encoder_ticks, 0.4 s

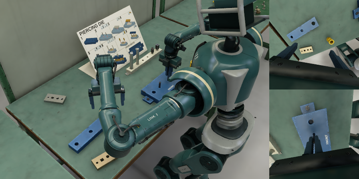R joints 71 36 -81 125 -104 96 -3, 337 -101 899, 0 0 -100, -100 2 0, 6. L joints 84 84 -67 124 -81 105 1, 331 361 1033, 0 1 -100, -64 -77 0, 110. Torso joints 385. Base. Camera -256 884 1834, 47 -56 -68, -76 -65 0
2860,2461,1121,3465,866,3145,2019,6,3005,3008,1285,3463,1128,3238,2059,110,385,0,0,2048

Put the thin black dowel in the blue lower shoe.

2832,2462,1096,3452,822,3118,2008,0,3004,3008,1285,3462,1128,3238,2058,110,385,0,0,2048
